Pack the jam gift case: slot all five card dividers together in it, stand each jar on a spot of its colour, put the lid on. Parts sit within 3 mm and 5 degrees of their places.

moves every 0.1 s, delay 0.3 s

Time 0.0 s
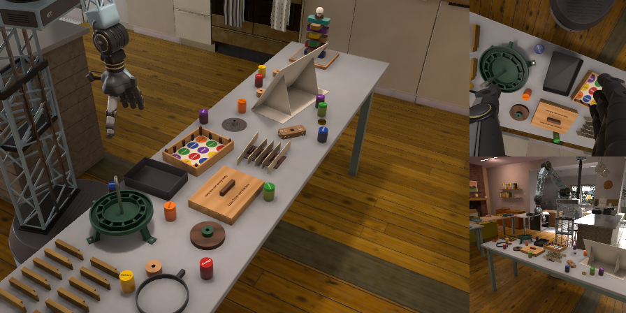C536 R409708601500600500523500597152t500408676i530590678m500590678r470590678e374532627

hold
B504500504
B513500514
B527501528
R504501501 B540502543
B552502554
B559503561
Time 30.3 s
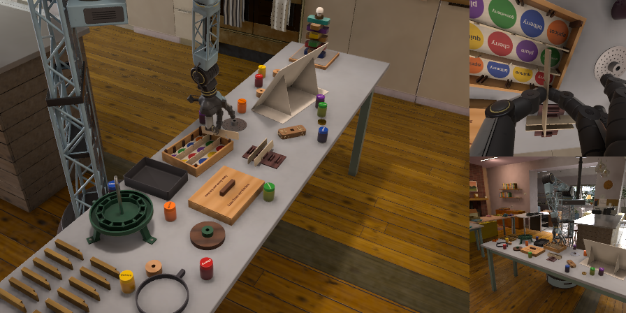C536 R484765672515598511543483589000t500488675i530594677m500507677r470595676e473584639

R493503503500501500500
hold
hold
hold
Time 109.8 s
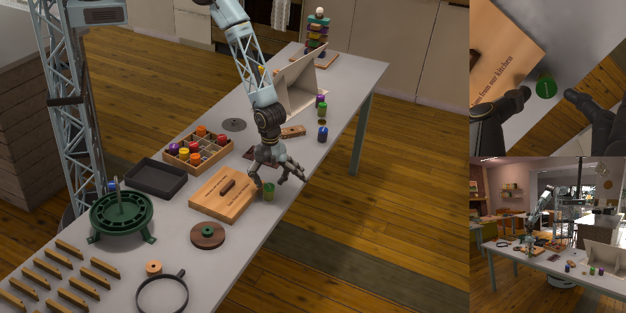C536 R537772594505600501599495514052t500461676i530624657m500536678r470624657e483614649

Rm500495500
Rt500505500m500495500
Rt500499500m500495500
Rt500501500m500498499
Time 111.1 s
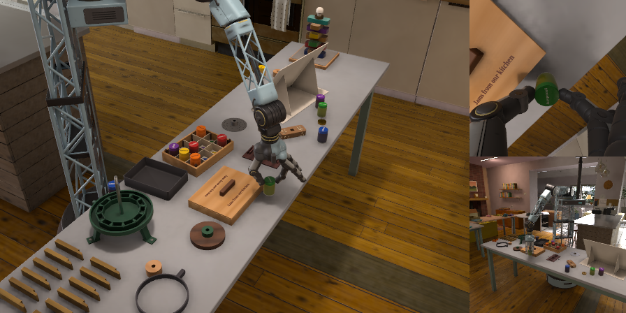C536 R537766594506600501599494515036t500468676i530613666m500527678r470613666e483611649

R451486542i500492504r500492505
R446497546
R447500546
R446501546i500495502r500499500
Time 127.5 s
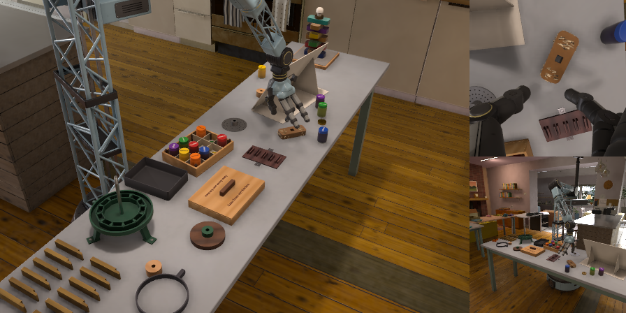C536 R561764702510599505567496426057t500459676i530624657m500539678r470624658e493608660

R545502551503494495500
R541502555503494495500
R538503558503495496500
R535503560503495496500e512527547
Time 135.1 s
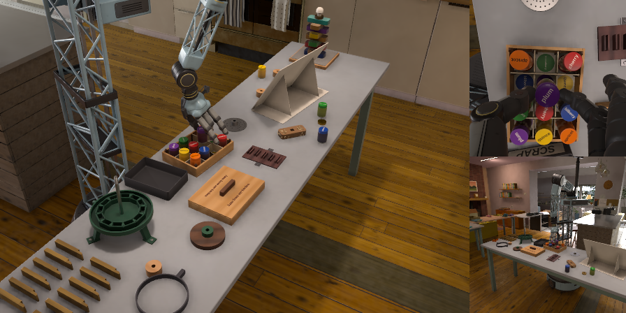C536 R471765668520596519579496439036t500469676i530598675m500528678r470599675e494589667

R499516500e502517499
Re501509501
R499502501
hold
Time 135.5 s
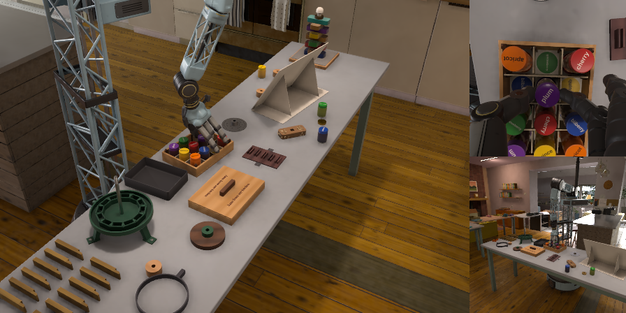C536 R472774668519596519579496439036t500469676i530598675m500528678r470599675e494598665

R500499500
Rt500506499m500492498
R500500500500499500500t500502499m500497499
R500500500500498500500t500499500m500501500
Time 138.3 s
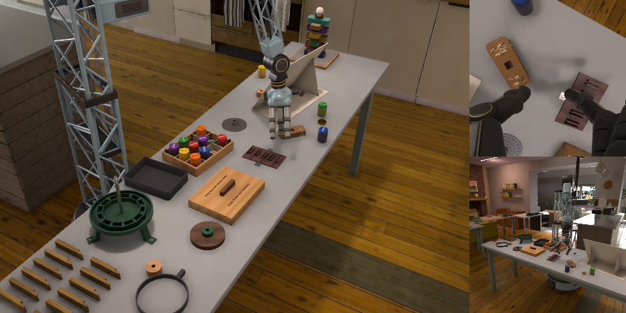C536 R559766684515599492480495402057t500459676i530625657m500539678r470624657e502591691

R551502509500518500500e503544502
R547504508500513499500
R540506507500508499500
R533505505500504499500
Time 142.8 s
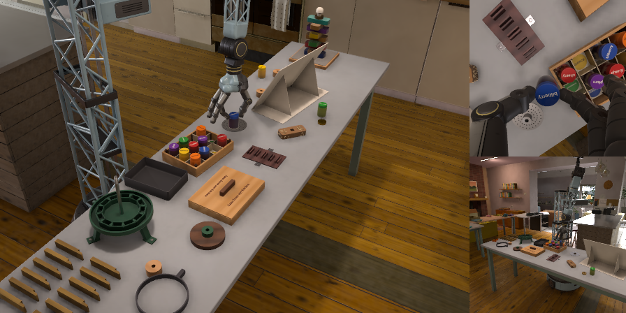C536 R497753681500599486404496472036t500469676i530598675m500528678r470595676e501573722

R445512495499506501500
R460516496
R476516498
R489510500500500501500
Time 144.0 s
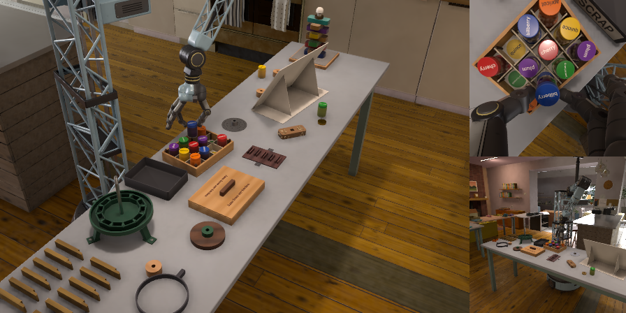C536 R461763678497599486401495486036t500469676i530598675m500528678r470595676e506598733

R499517500
R499507501
hold
hold
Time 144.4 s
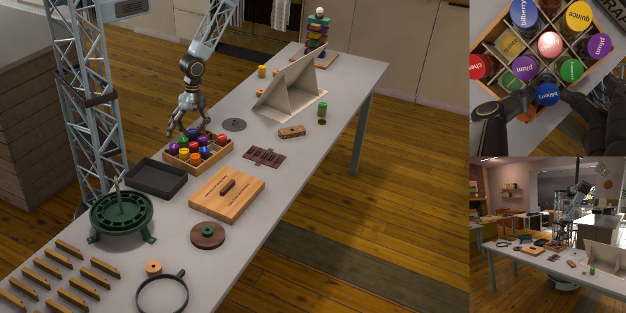C536 R461773678498599486401496486036t500469676i530598675m500528678r470595676e506607734

hold
R500500500500499500500t500506498i500499500m500492498
R500500500500498500500t500502499m500497499
Rt500499500i500501500m500501500
Ri500501500
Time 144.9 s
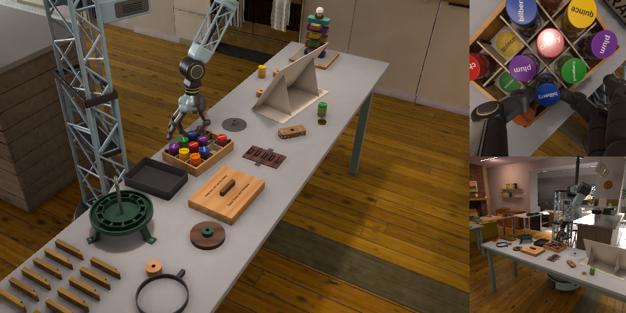C536 R460775678498599486401496486036t500469676i530598675m500528678r470595676e506610734

Rt500499500
R500498499t500499500m500501500
R500490500500501499500t500497500m500503500
R502482503500502499500t500493500i500508495m500507500r500510495
R509480517500501500500t500491500i500514491m500509500r500519489
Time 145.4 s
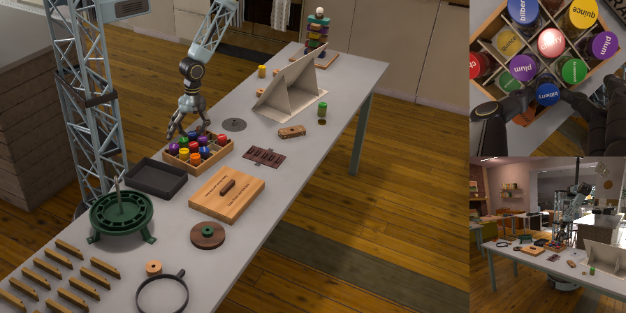C536 R460775678498599486401496485039t500467676i530598675m500530678r470595676e506610735

R516483532500499501500t500493500i500520487r500520488e493472531
R521490543500496501500t500496500i500516489r500518488e489480546
R523495547501495500500i500512491m500501500r500511492e488483547
R525498549501493500500i500506495r500508494e487484541
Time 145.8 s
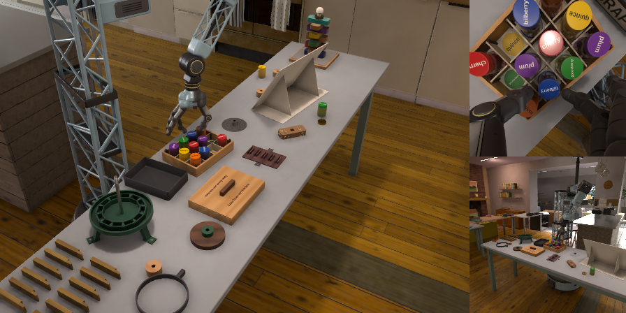C536 R462769680499599486401497486050t500462676i530605671m500536678r470604672e506603737

R528499553501490500500i500505496
R530500560502488501500r500503498e483482542
R531500563502487501500e481484542
R532500563502486500500
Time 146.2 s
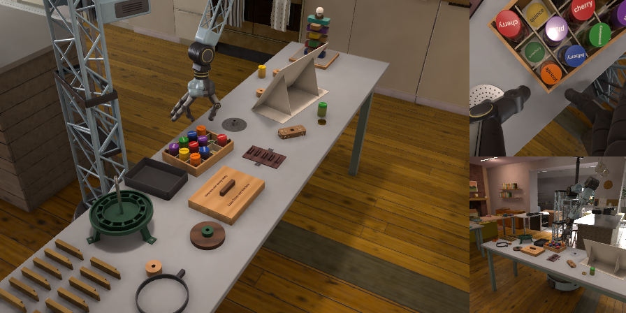C536 R471766699499599487402496480057t500459676i530622660m500539678r470622659e501595755

R532500561502486500500r500501499
R531500562502487501500
R532499562502487501500r500502498
R531499562502487501500
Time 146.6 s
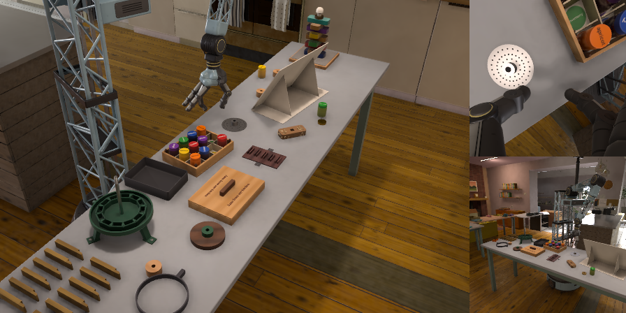C536 R485766727500599489409496460058t500459676i530624657m500539678r470623658e492587774

R531499562502487501500
R532500562502487501500
R532500561502486501500
R532500562502486501500e508506486
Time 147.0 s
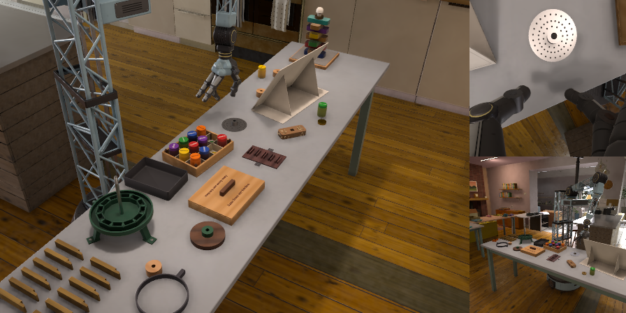C536 R496766750500600491417495445058t500459676i530625657m500539678r470623659e490583775

R531500562502487501500
R531500563502487501500
R532500562502487501500
R532500562502487501500
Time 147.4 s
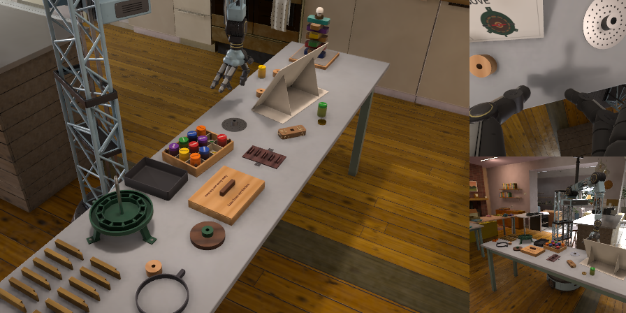C536 R510766779500600493431495428058t500459676i530625657m500539678r470623659e493584768

R531500562502487501500e506531500
R531500563502487501500e502533508
R531501563502488501500e499536512
R530502560502490501500e497541517
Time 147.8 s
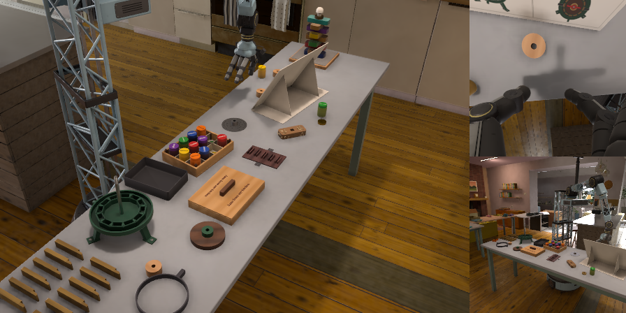C536 R523765805499600494445494417058t500458676i530625657m500539678r470623659e497595765

R528504556501492500500
R524506548501495500500
R517508536
R511507522
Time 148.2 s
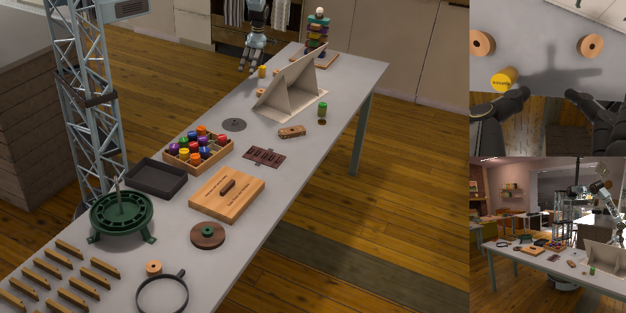C536 R535766830497600495459494409058t500458676i530625657m500539678r470623659e496611771

R505504510
hold
hold
hold
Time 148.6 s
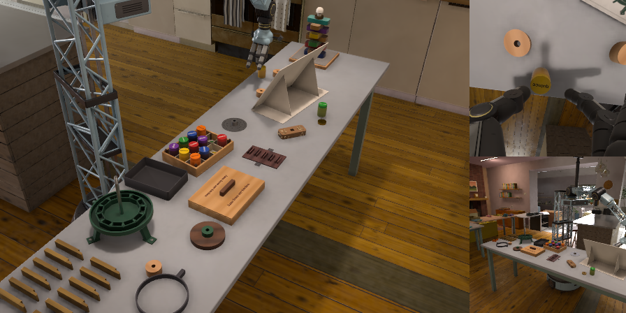C536 R541768842497600495462494408058t500458676i530625657m500539678r470623659e493622776

R501507501t500503500m500497500r500502498
R502514503500499499500t500505500m500495500
R501520502t500505500m500495500
R500518501t500505500m500495500
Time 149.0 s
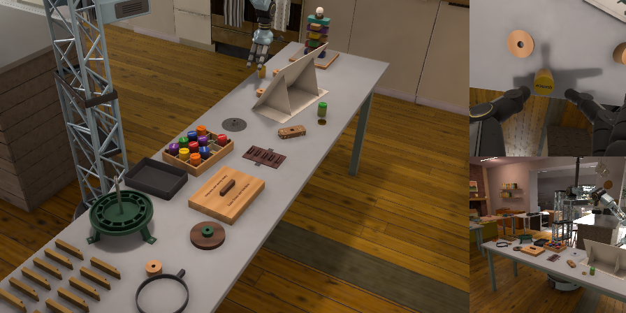C536 R541768843498600495462495408058t500458676i530625657m500539678r470623659e493622776

R500512499t500506500m500495500
R500506500t500506500m500495500
Rt500506500m500495500
Rt500500499m500495500
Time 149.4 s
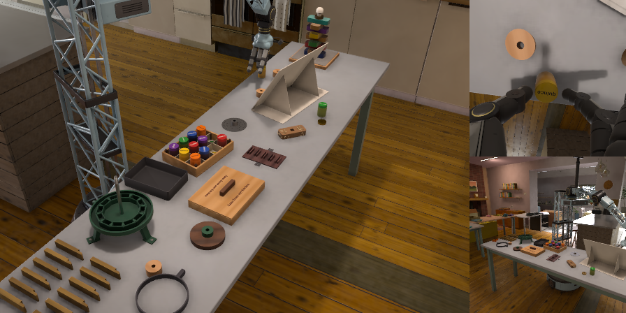C536 R542776844498600495463495407047t500464676i530625657m500533678r470622660e491630778

Rt500501500m500499500
Rt500504499i500498502m500494498r500502498
Rt500508498i500494505m500491497r500498501
R500498500t500509498i500493506m500488497r500494505
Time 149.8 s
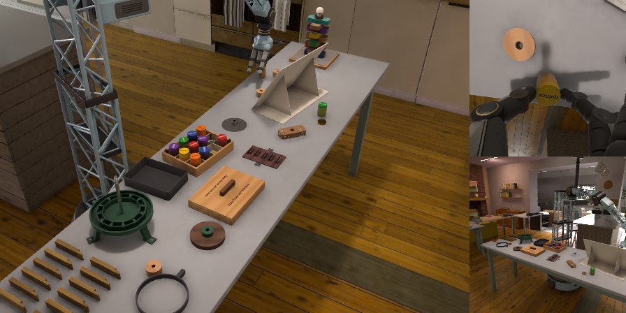C536 R542776844499600495463495407038t500468676i530625657m500529678r470622660e491631778

R500491500t500508498i500493506m500489497r500492506
R500480500t500508498i500492506m500488497r500494504
R500463499i500492506r500496503
R499451495i500492506r500499501
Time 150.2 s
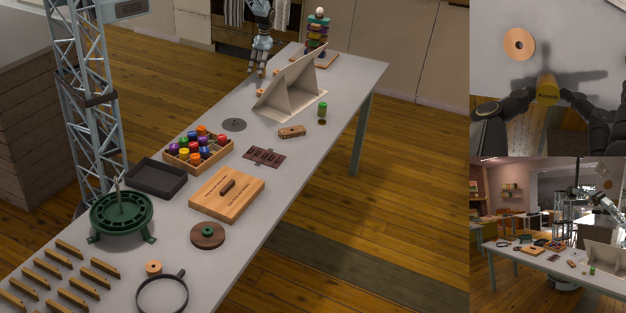C536 R542776844499600495463495407036t500469676i530619662m500528678r470615665e491631778

R495448481500498501500i500492505
R488455465500497501500e515443464
R484470448500496501500i500498501e514448458
R480483439500495501500i500496502e511455457
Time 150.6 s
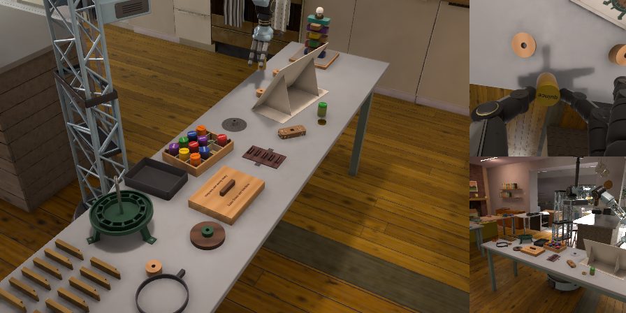C536 R541759841499600495464495407036t500469676i530609670m500528678r470608670e495611773

R478495434500494501500e508464461
R478499435500494501500
R478501433499494501500i500496502r500499500
R478501434499495501500
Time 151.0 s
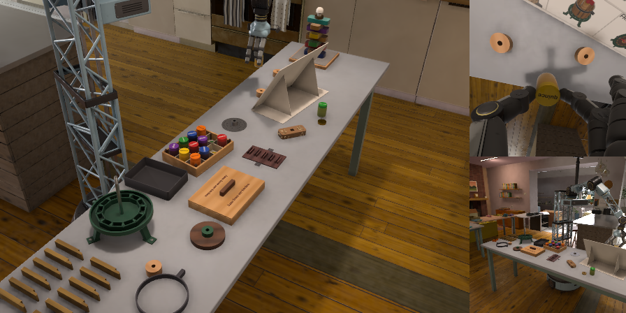C536 R534750818500600496470496405036t500469676i530603673m500528678r470608670e499591757

R478501434499495501500i500496502r500499500
R478501434499494501500i500497501r500495503
R478501435499494500500i500497501r500493504e498479478
R479501435500494500500e497480482
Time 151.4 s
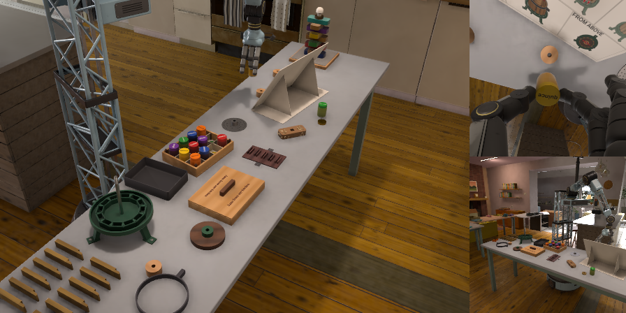C536 R526751794500600496477496403036t500469676i530600674m500528678r470607671e500583746

R478501435500495501500i500497501e497483484
R478501434499495501500e496485488
R478502434499494500500r500498501e495487500
R479501436499494500500e494489513
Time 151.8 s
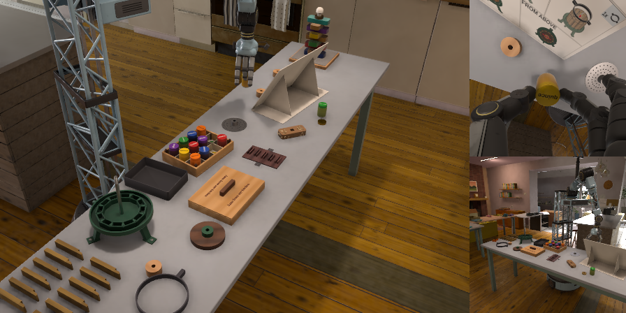C536 R518751768500600496485496401036t500469676i530596676m500528678r470601674e500574737

R480501442499495501500
R482501448499496501500e493501539
R482501448499496500500e494508542
R481501445499495499500e497514532
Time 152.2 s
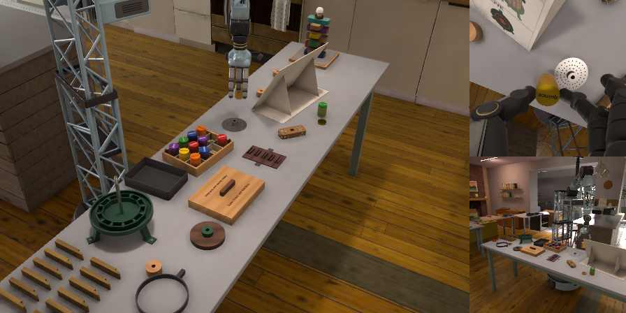C536 R509752741500600496493496400036t500469676i530594676m500528678r470599675e498569737

R480501438499495500500e503518513
R479501433499494500500e506522504
R479501434499494500500
R477502436499494500500
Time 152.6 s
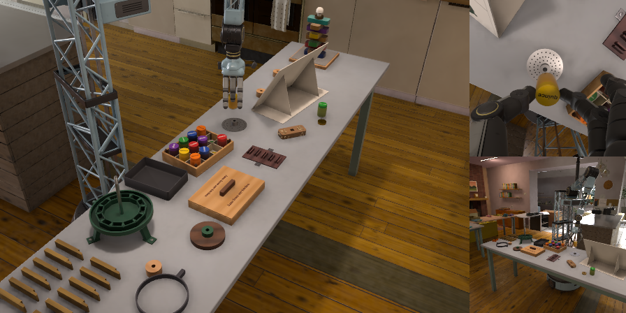C536 R501753715500600496501496400036t500469676i530594676m500528678r470599675e496573751

R478502435499495500500
R478502434499496500500
R479504436499496500500
R481508443499497500500
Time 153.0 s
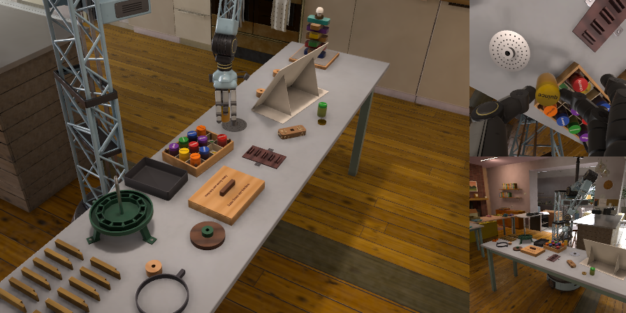C536 R494754692501600496509496400036t500469676i530594676m500528678r470599675e499580748

R484513452
R489516469
R494515483
R497509495
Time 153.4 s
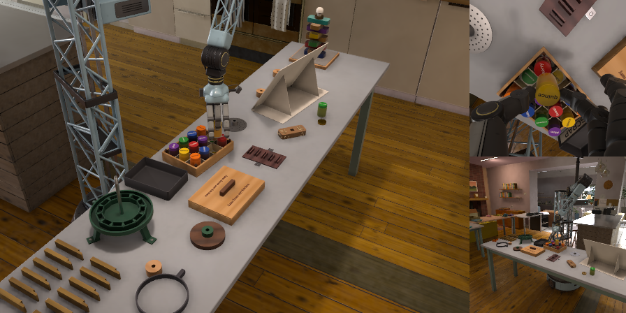C536 R485757665501600495513495401036t500469676i530594676m500528678r470599675e505593732

hold
R501499501500499500500
hold
hold
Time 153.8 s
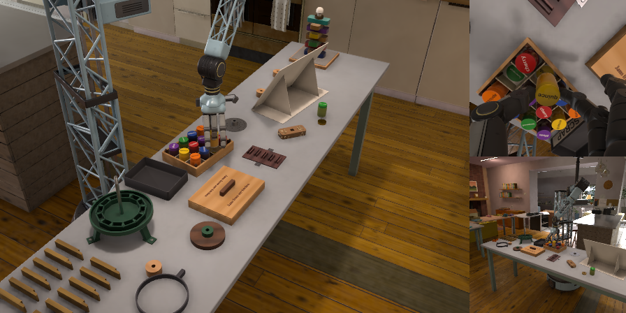C536 R483761660501600495513495401036t500469676i530594676m500528678r470599675e506599728

R499508501
R499516501
R499525501
R500527500
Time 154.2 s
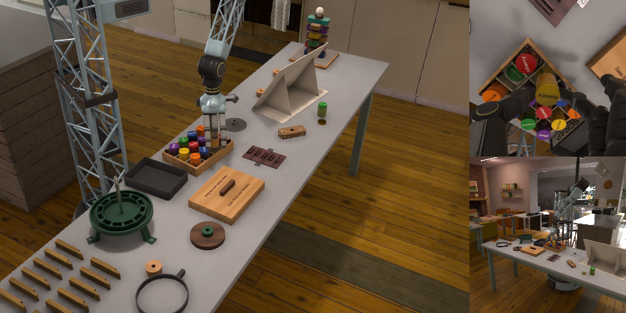C536 R484761660501600495514495401036t500469676i530594676m500528678r470599675e506599728

R499524500
R500515500
R500507501
hold
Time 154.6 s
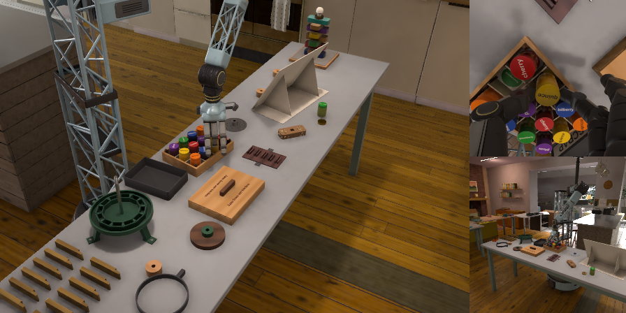C536 R483773660501600495514495401036t500469676i530594676m500528678r470599675e507610727

hold
hold
R500500499501499500500t500506499m500491498r500499500e500500494
R500500500501498500500t500502499m500497499e500500495
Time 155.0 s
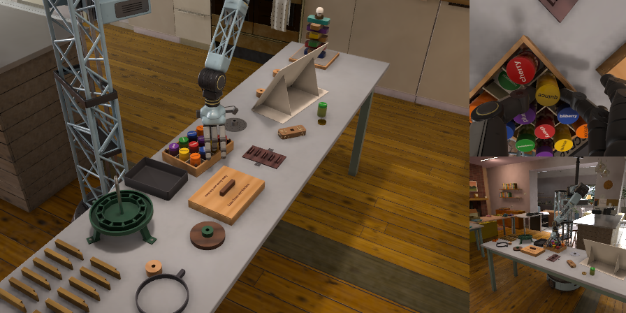C536 R483775661501600495514495401036t500469676i530594676m500528678r470599675e507612728

Rt500499500m500501500r500501500e500500499
Rr500501500
Rt500499500m500501500
R500498499t500499500m500501500
